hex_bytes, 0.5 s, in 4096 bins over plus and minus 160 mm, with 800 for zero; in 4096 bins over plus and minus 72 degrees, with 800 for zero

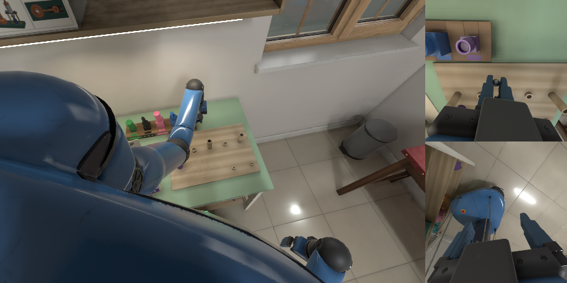R 304 760 -13, 0 100 0, 82 0 -57, 94. L -75 776 594, 1 100 -2, 100 -1 4, 15. Base. Head 30 59. Camera 891, 0 86 51, 100 0 0

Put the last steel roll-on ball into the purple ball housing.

800800800800800800000A6F508779804804807E51800800800800800
